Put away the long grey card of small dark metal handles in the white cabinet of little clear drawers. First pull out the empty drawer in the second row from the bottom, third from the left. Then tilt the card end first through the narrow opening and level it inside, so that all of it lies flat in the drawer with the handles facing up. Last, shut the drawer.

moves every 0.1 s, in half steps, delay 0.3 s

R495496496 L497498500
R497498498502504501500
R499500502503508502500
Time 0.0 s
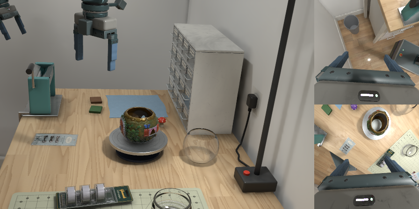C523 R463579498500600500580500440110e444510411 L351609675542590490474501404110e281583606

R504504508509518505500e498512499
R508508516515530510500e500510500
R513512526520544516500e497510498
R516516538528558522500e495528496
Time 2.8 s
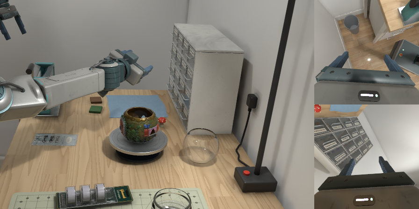C523 R493588547541505591422449538074e418577423 L351609675542590490474501404110e281583606

R531516525562544577500
R531522525563544578500
R529524528563544578500
R528526532565542576500
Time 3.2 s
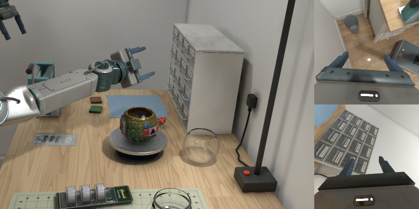C523 R499590552563499577465410527074e410588435 L351609675542590490474501404110e281583606

R526530535565544576500
R524534537563544575500
R522534537562546577500
R519536540560546575500
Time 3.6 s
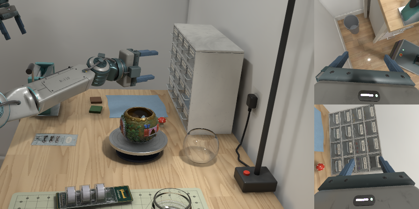C523 R505595557580506559513401492074e405596451 L351609675542590490474501404110e281583606

R518534542559548574500
R514534544554552573500
R512530543553554572500
R509528540548558571500
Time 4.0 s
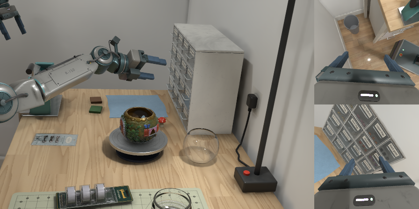C523 R509601564587526542546426450074e404598469 L350609675542590490474501404110e281583606

R507522533544558567500
R505516527537558562500
R501508518529552553500
R500502513522544543500
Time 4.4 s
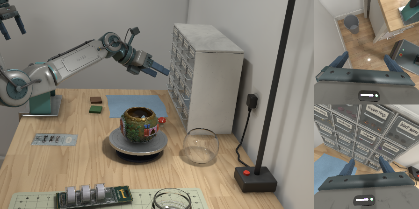C523 R512607571581552526547468418074e407595487 L350609675542590490474501404110e281583606

R498498506515534532500
R499496502511524521500
R498496499506514512500
hold
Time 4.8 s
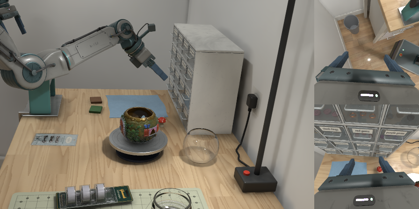C523 R512609575568572514525495403074e414587500 L350609675542590490474501404110e281583606

hold
hold
hold
hold
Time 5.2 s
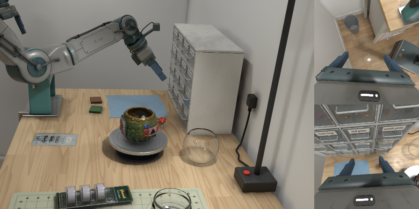C523 R512609575564576511517500401074e416584504 L350609675542590490474501404110e281583606

R500496497
R500494497
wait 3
R503500500
R508506503500500503500
R519518508499502504500
R530528514499502507500
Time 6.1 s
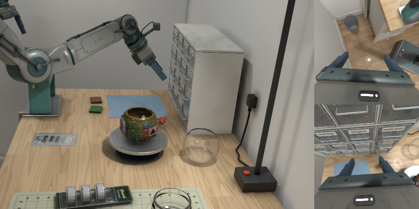C523 R512609575564576511517500401074e416584503 L350609675542590490474501404110e281583606

R542540521499502507500
R549544526499502507500
R550544524499502507500
R544538519499502507500
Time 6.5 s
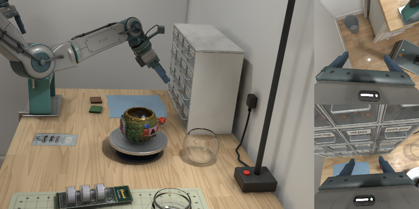C523 R516613577562578510516500401074e418581506 L350609675542590490474501404110e281583606

R533528510
R522518505
R514510501
R508504499
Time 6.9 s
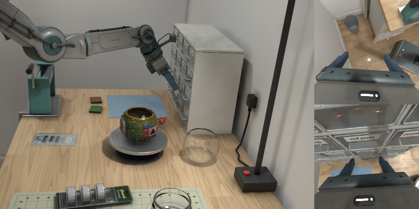C523 R525621581558581509515500401074e424571514 L351609675542590490474501404110e281583606

hold
hold
hold
R497496498500500500472
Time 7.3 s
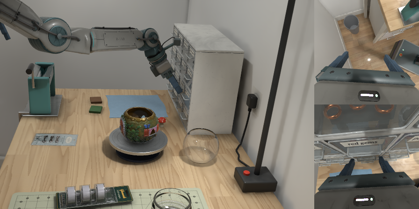C523 R528623582558581509515500401074e427565518 L350609675542590490474501404110e281583606

hold
hold
hold
hold
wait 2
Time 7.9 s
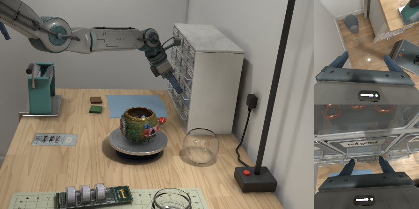C523 R528623582558581509515500401064e427565518 L350609675542590490474501404110e281583606

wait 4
R496496499
hold
hold
R487496497
R475496496
R455496493
R435496489
R416496487
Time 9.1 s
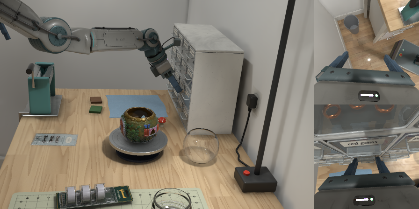C523 R527623581558581509515500401055e427565518 L351609675542590490474501404110e281583606

R406496484
R404496486
R407496485
R421496487
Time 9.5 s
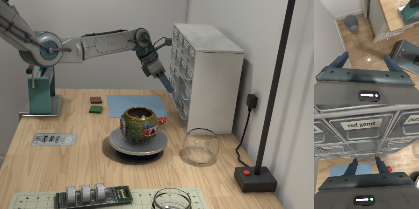C523 R518623580558581509515500401055e421576512 L351609675542590490474501404110e281583606

R436496491
R455496493
R469496494500500500513
hold
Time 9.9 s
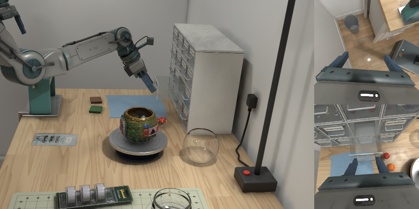C523 R503623578558581509514500401055e410587506 L350609675542590490474501404110e281583606

R492496497
hold
hold
hold
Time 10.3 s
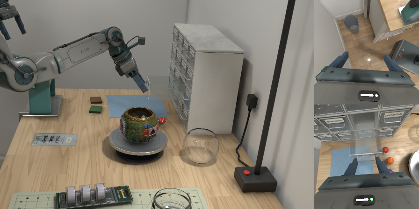C523 R497623577558581509514500401059e406590504 L351609675542590490474501404110e281583606

hold
hold
hold
R500498500
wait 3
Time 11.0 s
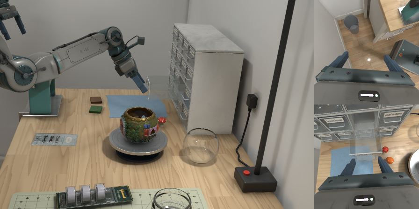C523 R496623577558581508515500401068e406590504 L350609675542590490474501404110e281583606

R498492496
R497484498
R494470495
R491456495
R483446486
R477444474500500500494
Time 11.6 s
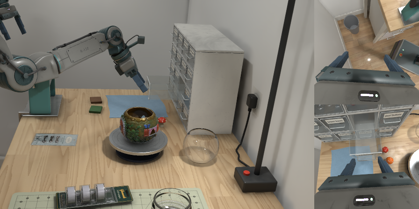C523 R496622577558581509515500401068e406590504 L350609675542590490474501404110e281583606

R467454448
R458466421500502503500
R447482392
R441490375501504506500
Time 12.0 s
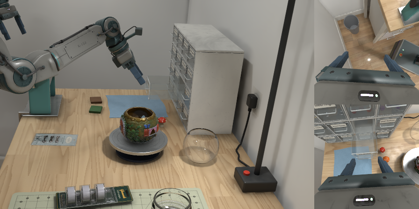C523 R493614575558581509515500401068e406591503 L350609675542590490474501404110e281583606

R435498365
R430500366499504504500
R421508374499502504500
R412512382498502506500
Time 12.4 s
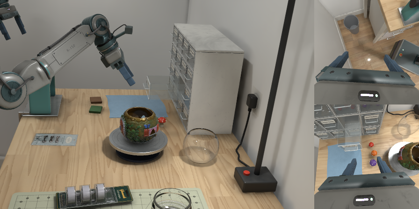C523 R485611557556582508513501401062e403597487 L350609675542590489474501404110e281583606

R403520393498502506500
R396526403498504506500
R386532415499504504500
R379538425499504504500
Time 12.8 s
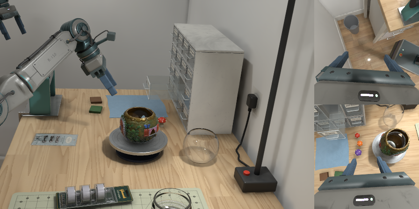C523 R471612536554584507512501401062e399600462 L350609675542590490474501404110e281583606

R380542436499504504500
R386544448499504504500
R401544460499502504500
R414546473
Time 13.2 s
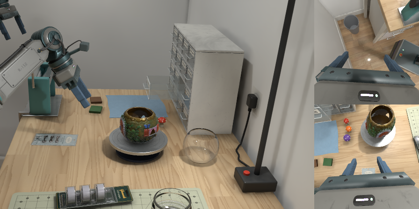C523 R452618522552585506510500401062e387601444 L351609675542590490474501404110e281583606

R434548486
R450548499
R465544508
R476538511
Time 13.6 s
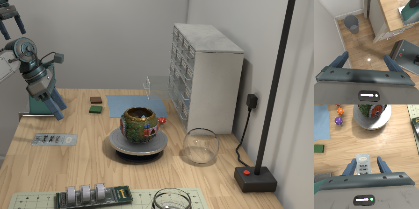C523 R435626515550586505509500400062e367603437 L350609675542590490474501404110e281583606

R484528510
R491518505502502501500
R496508502
R497502500
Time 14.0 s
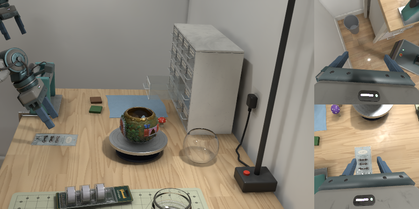C523 R429634517550586505509500400062e353604439 L350609675542590490474501404110e281583606

R498500499500500500500
hold
hold
R498502499
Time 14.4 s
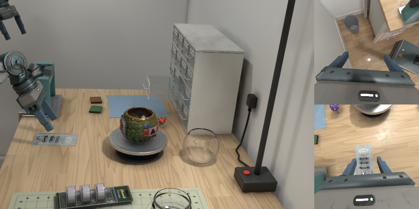C523 R428636517550587505508501400062e351604441 L350609675542590490474501404110e281583606

R499508502
R496518505
R495528509
R493536512
R494540513
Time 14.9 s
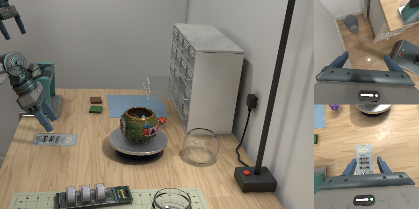C523 R428637518550587504508500400062e350604441 L350609675542590490474501404110e281583606

R494540511
R497536508
R498528503
R500522500
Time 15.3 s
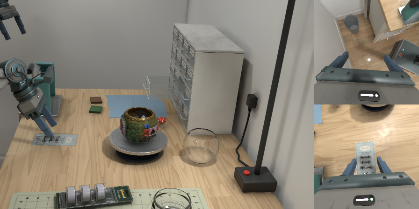C523 R427643520550587504508500400062e347605444 L350609675542590490474501404110e281583606

R498514499
R500510497
hold
hold
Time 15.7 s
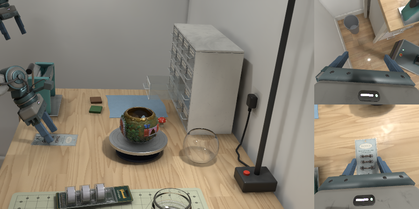C523 R427648521550587504508500400062e346605445 L350609675542590490474501404110e281583606

hold
R498498499500500500496
hold
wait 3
R500498497500500500496
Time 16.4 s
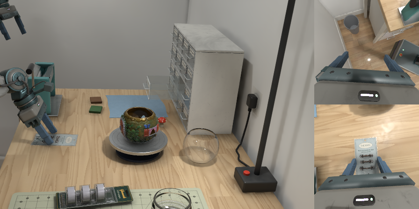C523 R427649521550587504508500400062e346605445 L350609675542590490474501404110e281583606

hold
R500498497500500500496
R500498500
R500498500500500500496
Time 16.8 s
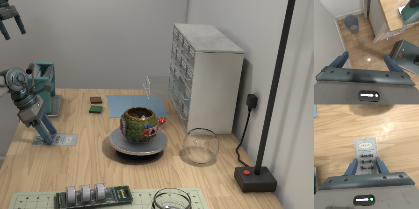C523 R427649521550587504508500400054e346605445 L350609675542590490474501404110e281583606

hold
R498498499500500500496
hold
R500498497500500500496
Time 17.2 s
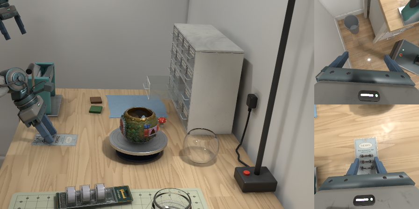C523 R427649521550587504508500400046e346605445 L350609675542590490474501404110e281583606

hold
hold
hold
R498498499500500500506
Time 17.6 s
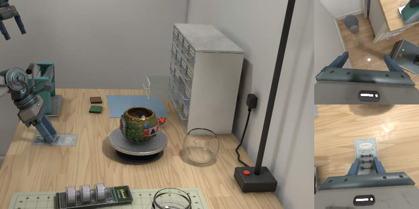C523 R427649521550587504508500400042e346605445 L350609675542590490474501404110e281583606

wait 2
R502492497
R505484494
R511470489500498500500
R518456484
R526442483
R538432487500500503500
R554424502501500506500
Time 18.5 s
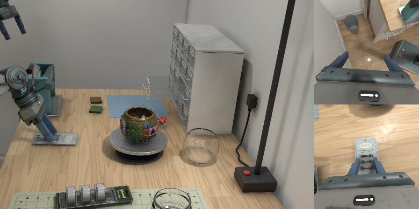C523 R428647520550587504509500400042e347605444 L350609675542590490474501404110e281583606

R568422518499500507500
R581420536498498509500
R591420549499498512500
R594422561497498513500
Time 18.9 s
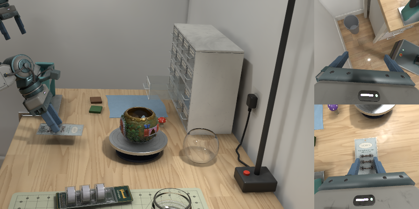C523 R434637518549587505509500400042e359604440 L350609675542590490474501404110e281583606

R595426570499498514500
R592430580500498513500
R590434589500498513500
R589438598499498512500
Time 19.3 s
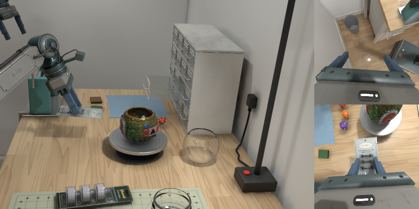C523 R449623526543590504510500401042e383604449 L351609675542590490474501404110e281583606

R587442606499496512500
R586444611500496513500
R585446612499496514500
R586448611499498514500
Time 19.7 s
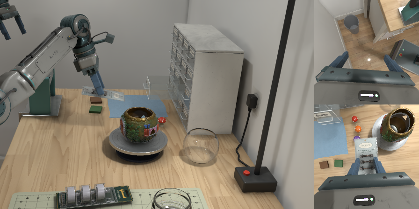C523 R465613540535594504511500401042e402599469 L351609675542590490474501404110e281583606

R584450607499498512500
R581458594499498512500
R574468581500498513500
R568484559499498514500
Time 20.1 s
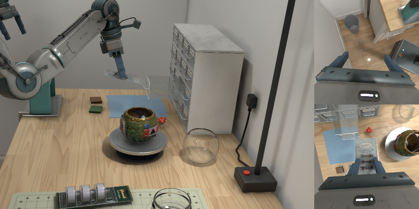C523 R480604560527596503513500401042e414589493 L350609675542590490474501404110e281583606

R563496539499500514500
R554506522499500514500
R545512510500500513500
R532510502500500510500
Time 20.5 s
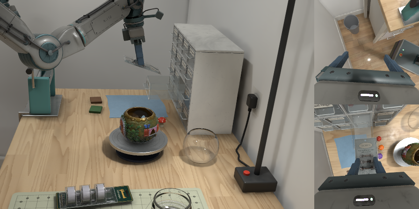C523 R493598575518598502514500401042e424573511 L350609675542590490474501404110e281583606

R521506499499500507500
hold
R501500498
hold
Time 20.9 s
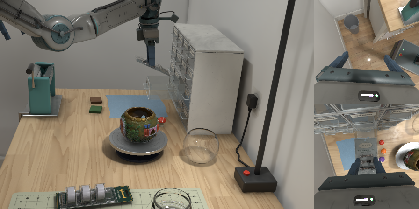C523 R502600578510599502514500401042e430562517 L350609675542590490474501404110e281583606

hold
hold
R501504498
R506510499
R514524501
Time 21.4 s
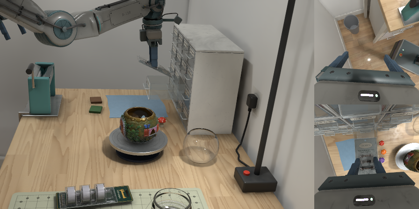C523 R503601578509600501514500401042e431560518 L350609675542590490474501404110e281583606

R523536500
R528542499498500496500
R533540500499500492500
R538532504501500486500
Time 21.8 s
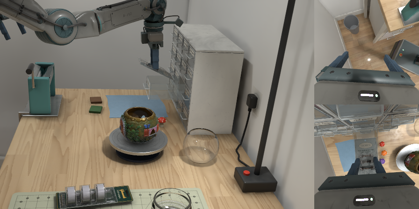C523 R505604579508600501514500401042e432559518 L350609675542590490474501404110e281583606

R540526504503500480500
R539522503504500475500
R533524503505500474500
R522530502505500474500
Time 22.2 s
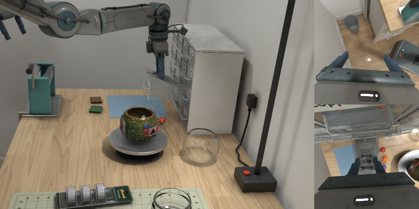C523 R512611579513599501514499401042e433554521 L351609675542590490474501404110e281583606

R513536500505500474500
R504540498504500472500
R500542497504500472500
R497538498503500477500
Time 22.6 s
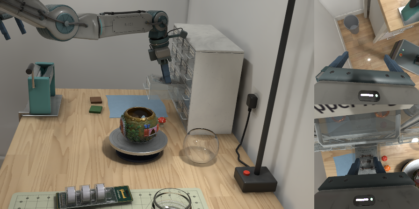C523 R517616580528596504514500401042e432556520 L350609675542590490474501404110e281583606

R494532498503500480500
R494524498502500484500
R494520498503500487500
R497514498503500490500
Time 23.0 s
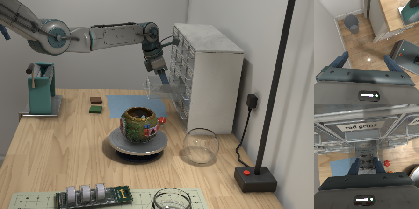C523 R518624580542591505514499401042e427566517 L350609675542590490474501404110e281583606

R498510496501500493510
R497504498501500496506
hold
hold
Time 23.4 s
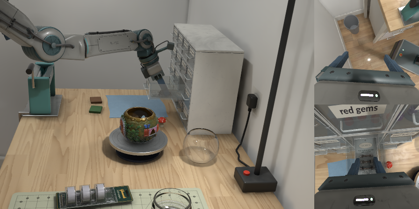C523 R517628580549587507514500401042e424571515 L350609675542590490474501404110e281583606

hold
hold
hold
hold
